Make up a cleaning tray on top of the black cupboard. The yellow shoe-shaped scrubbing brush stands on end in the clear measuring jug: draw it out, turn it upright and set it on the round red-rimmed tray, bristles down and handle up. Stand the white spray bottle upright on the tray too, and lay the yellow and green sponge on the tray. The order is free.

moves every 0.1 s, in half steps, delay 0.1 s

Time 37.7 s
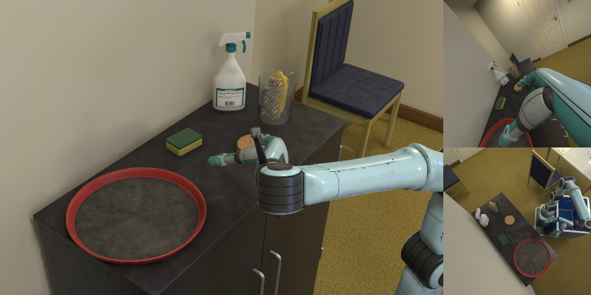C536 R512678494435542563573509568114t518487647i525624648m505625649r485625645l467623622e626677475

hold
R509500512501498502500t500503501i500496501m500496500r500496500l500497501
R525500533505494505500t500507501i500493501m500493500r500493500l500495503
R547502560510490511500t500510501i500491500m500490500r500490500l500493503
R563502583515486516500t500510500i500491500m500490500r500490500l500494503
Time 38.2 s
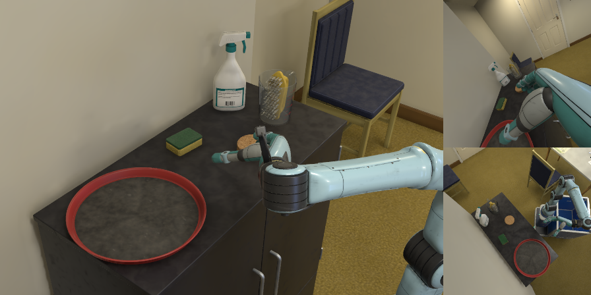C536 R514678497433540563571509570108t518493648i525618650m505619649r485619645l467619624e630678476

R576504598518484519500t500501500i500501500m500499500r500495500
R580504605520484519500t500511501i500495501m500497500r500495500l500496502
R584504608520484519500t500501500i500498500r500499500
R584502608525484518500t500502499m500495500r500498500
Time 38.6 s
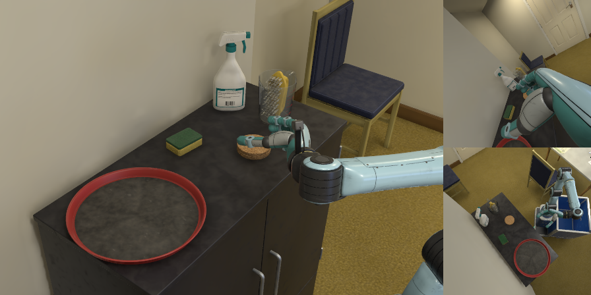C536 R527678515423525559563508578091t518503649i525611650m505613649r485610645l467613628e653681482

R581504603525486514500t500499499i500499499
R572504595524488510500t500509500i500496500m500497500
R563504589523492505500t500501500i500501500m500499500
R555504583522494501500t500502500i500499500m500499500
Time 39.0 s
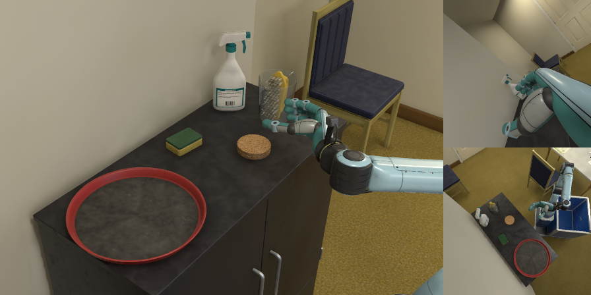C536 R539677533416509554555501584084t518507648i525608649m505608649r485610645l467611628e677690474

R547504581519498498500t500496500i500500499m500501500
R543504580517500496500i500499500
R536504582514500491500
R532504583513498487500
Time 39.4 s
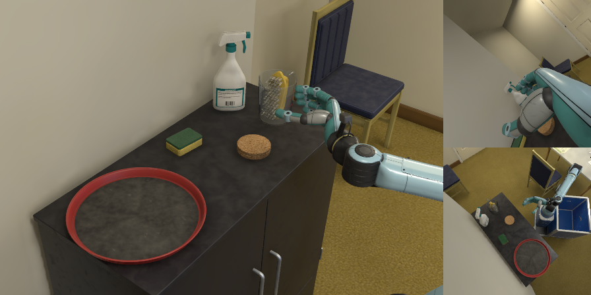C536 R547678547415503553552490585088t518503648i525609649m505609649r485610645l467611628e681695452

R525504586510498484500
R522506591506496483500
R516506596505496481500
R513506604501492478500
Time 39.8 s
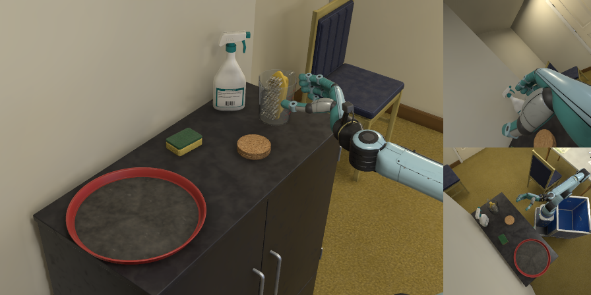C536 R551679562414509550548480586088t518503648i525608649m505609649r485610645l467611628e667693434

R505510618496488474500
R498510631490482471500
R490512637486478470500
R484514636482474471500
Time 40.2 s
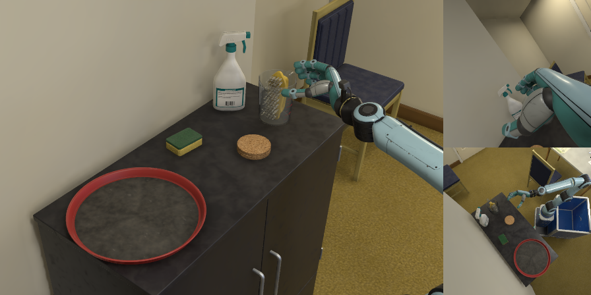C536 R551681583412524541536476590088t518503648i525608649m505609649r485610645l467611628e645687434

R479516635480472473500
R473516631479472475500
R468516628481470475500
R462516627483470475500
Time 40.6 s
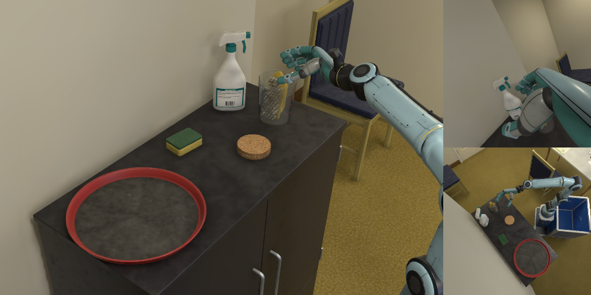C536 R547684605412543521515483597088t518503648i525608649m505609649r485610645l467611628e628679457

R458518626483468475500
R454520625485468476500
R450520624489470477500
R445520619493472478500
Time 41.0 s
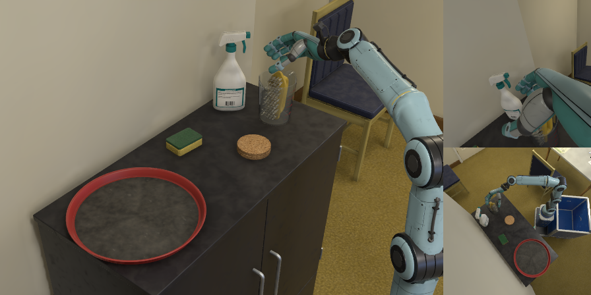C536 R540688627419558499493493599088t518503648i525608649m505609649r485610645l467611628e619678489

R445518610494472480500
R448518601496474483500
R456516584497480487500
R467510562498486489500
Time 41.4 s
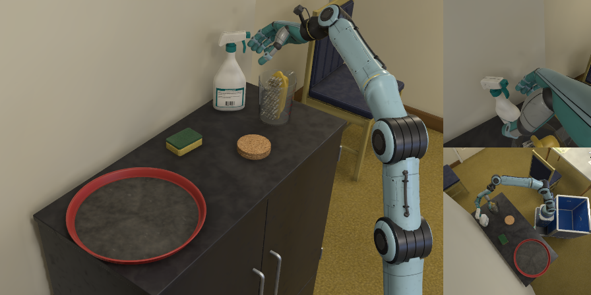C536 R531693646429568483476499597088t518503648i525608649m505609649r485610645l467611628e610688523

R482504535
R492502517500496498500
hold
hold
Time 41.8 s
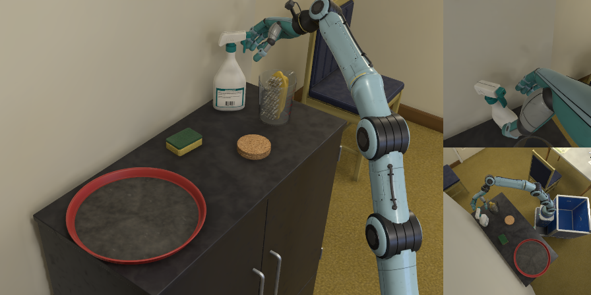C536 R527694652433571479471500596088t518503648i525608649m505609649r485610645l467611628e605697538

hold
R490518498499496504500t500501500m500498500r500498500l500498501
R480538497499492506500m500499500r500497500
R466564494499488506500t500511500i500495500m500497500
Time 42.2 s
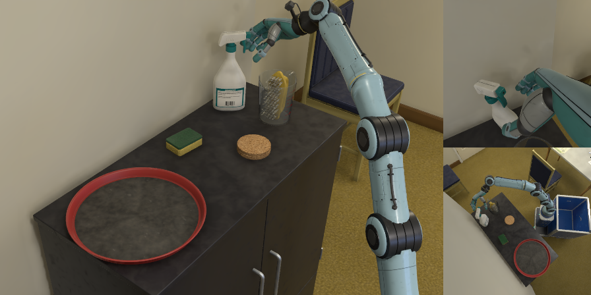C536 R526695652432570478469500595087t518504648i525608649m505608649r485608645l467610629e605697538

R459576492498486508500t500501500i500498500m500498500r500499500
R451576489497488505500t500506500i500497500m500497500
R452566487t500496500i500501500m499500500
R457548482m500501500
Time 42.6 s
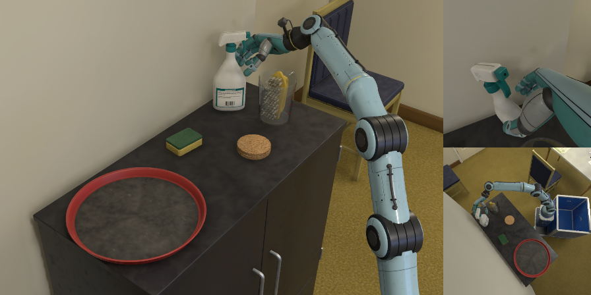C536 R519708650432567472462500593078t518509648i525605649m505605649r485607645l467609629e604697538

R466536486m500501500
R479522491
hold
hold
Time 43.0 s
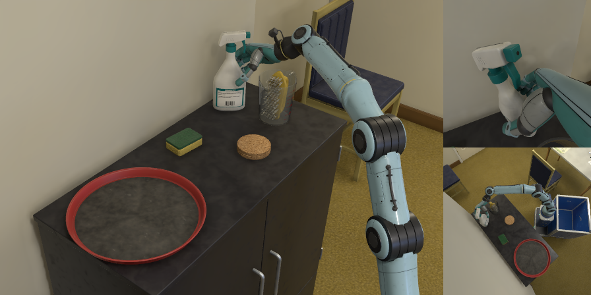C536 R513714648432567471462501592083t518506648i525606649m505606649r485607645l467609629e602696535

R500500500
hold
Rm500498500r500498500l500498501
Rt500503500i500496500m500495500r500495500l501495501
Rt500507500i500493500m500492500r500492500l501492501
Rt500510500i500490500m500490500r500490500l500491500
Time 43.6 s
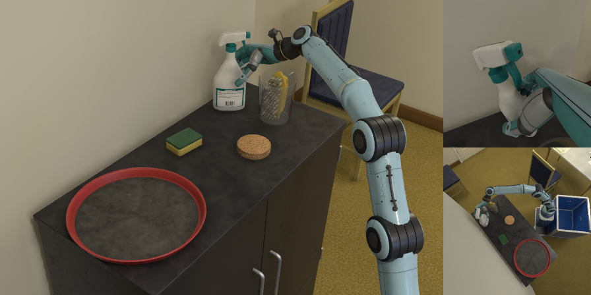C536 R513714648432567471462500592078t518507648i525604649m505603649r485603645l468605630e602696535

Rt500510500i500490500m500489500r500489500l500491500
Rt500509500i500489500m500489500r500489500l500491500
Rt500509500i500489500m500489500r500490500l500490500
Rt500510500i500499500m500499500r500495500l500496500
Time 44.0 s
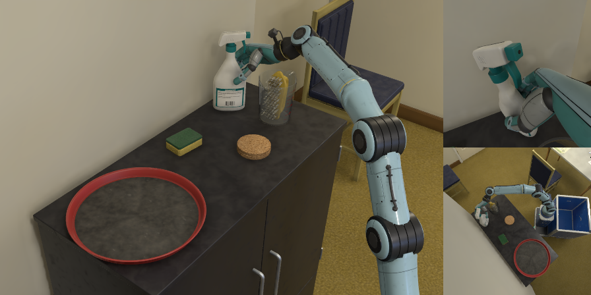C536 R513714648432567471462500592053t518519648i525591650m505590649r485589645l468592630e602696535

Rt500505499i500497499m500499499r500496500l500496500
Rt501517496i500489498m500495498
Rt502529492i500481496m500490497
Rt502532492i499480496m500489497
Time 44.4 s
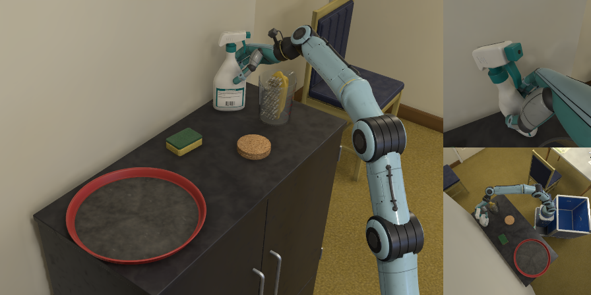C536 R513714648432567471462500592050t518522648i525590649m505589649r485584645l468587630e602696535

R500494500t503534491i499478495m501487497r500499500l500499500
R500474500t503533491r500495499l500497500
R499450496
R489424477r500495499
